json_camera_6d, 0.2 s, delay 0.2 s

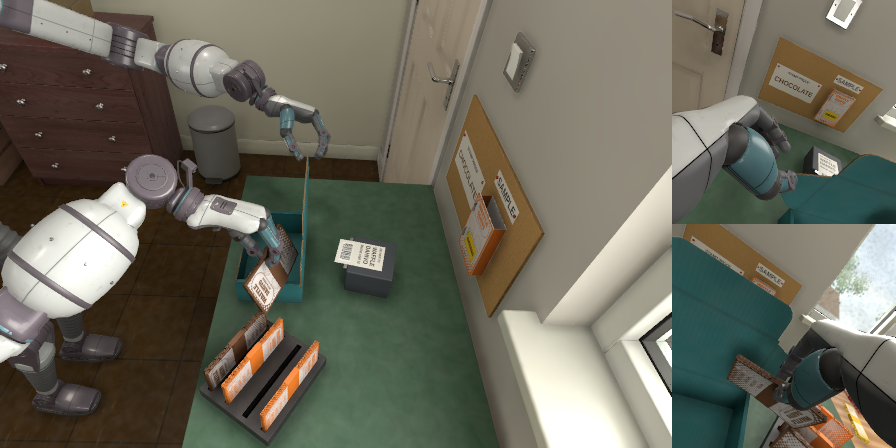R -142 60 824, 31 71 63, 93 -9 -36, 3, tips 22 45 154, 29 69 155, 6 69 156. L -69 -184 1037, 24 96 -12, -94 20 -28, 31, tips 22 -32 153, 30 -83 154, 6 -83 155. Base. Camera 1570, 7 -70 -71
{"right": {"position": [-0.142, 0.060, 0.824], "rotation": [0.201, -0.699, 0.686, 0.930, -0.085, -0.359], "gripper": 0.003, "thumb": [0.022, 0.045, 0.154], "index": [0.029, 0.069, 0.155], "middle": [0.006, 0.069, 0.156]}, "left": {"position": [-0.069, -0.184, 1.037], "rotation": [0.246, -0.183, -0.952, -0.938, 0.201, -0.281], "gripper": 0.031, "thumb": [0.022, -0.032, 0.153], "index": [0.030, -0.083, 0.154], "middle": [0.006, -0.083, 0.155]}, "base": [0.000, 0.000, 0.000]}

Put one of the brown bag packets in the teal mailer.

{"right": {"position": [-0.147, 0.003, 0.902], "rotation": [0.006, -0.702, 0.712, 0.896, -0.313, -0.315], "gripper": 0.000, "thumb": [0.023, 0.061, 0.150], "index": [0.029, 0.060, 0.152], "middle": [0.006, 0.063, 0.153]}, "left": {"position": [-0.069, -0.184, 1.037], "rotation": [0.246, -0.183, -0.952, -0.938, 0.201, -0.281], "gripper": 0.031, "thumb": [0.022, -0.032, 0.152], "index": [0.030, -0.083, 0.154], "middle": [0.006, -0.083, 0.155]}, "base": [0.000, 0.000, 0.000]}
